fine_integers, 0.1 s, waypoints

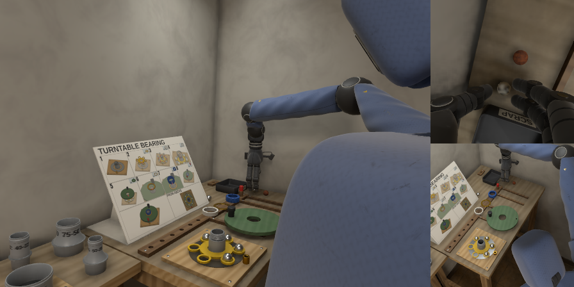R 1009 -254 36, 5 -7 -100, -79 60 -8, 31, tips 0 -27 177, 15 26 178, -15 26 178. Base. Camera -158 345 417, 94 -32 -15, -32 -95 4
100942,-25410,3596,-13840,27991,-1302,3085,0,-2747,17696,1517,2558,17769,-1517,2617,17800,0,0,0

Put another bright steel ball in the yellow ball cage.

100971,-25454,2630,-14002,27943,-1326,3066,0,-2681,17690,1517,2569,17764,-1517,2627,17795,16,-36,-5
